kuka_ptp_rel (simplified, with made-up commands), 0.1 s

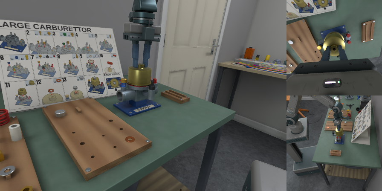R joints 17 27 -13 93 7 61 -5, 528 -240 141, 0 0 -100, -46 -89 0, 27. Torso joints 484. Camera 236 237 243, 46 -81 -36, -85 -52 7

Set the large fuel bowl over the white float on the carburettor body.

GRIP(21.9)
